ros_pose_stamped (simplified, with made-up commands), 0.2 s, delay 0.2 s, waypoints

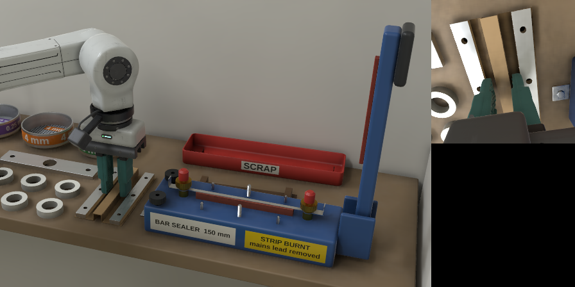R 827 -167 23, 0 0 -100, -18 -98 0, 23. Camera -92 -416 618, 88 8 -48, 10 -99 3
pose: {position: {x: 0.8268, y: -0.1672, z: 0.0230}, orientation: {x: -0.996, y: 0.091, z: 0.000, w: 0.001}}
gripper: {position: 0.0228}

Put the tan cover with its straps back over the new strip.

pose: {position: {x: 0.8264, y: -0.1683, z: 0.0224}, orientation: {x: -0.996, y: 0.093, z: -0.001, w: 0.001}}
gripper: {position: 0.0000}
